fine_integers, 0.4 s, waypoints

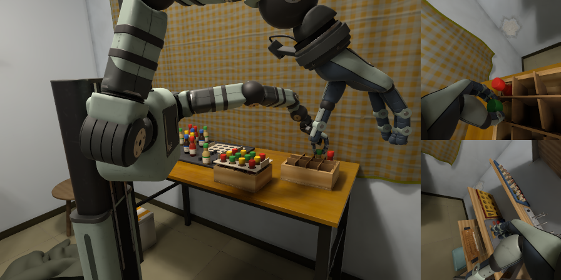R 470 -306 379, 0 0 -100, 100 0 0, 81, tips 13 -10 103, 18 89 104, 3 90 105, -11 90 102. L 670 414 115, 1 0 -100, -97 -25 -1, 22, tips 13 -21 105, 20 -56 105, 5 -57 105, -9 -37 47. Base. Camera 310 -656 472, -11 96 -27, 99 10 -4
47006,-30644,37909,-22216,-22195,24,8060,1253,-1034,10329,1775,8898,10428,330,8962,10529,-1055,8989,10218,67002,41377,11452,-24832,19198,-131,2239,1331,-2144,10471,2030,-5594,10490,485,-5693,10547,-904,-3658,4679,0,0,0

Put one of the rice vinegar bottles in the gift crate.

47034,-30651,37900,-22219,-22198,9,8060,1251,-1032,10330,1776,8896,10428,329,8961,10529,-1056,8988,10219,66986,41380,11462,-24836,19199,-118,3091,1336,-1637,10479,2038,-6152,10495,486,-6199,10561,-903,-3612,4780,-8,0,1
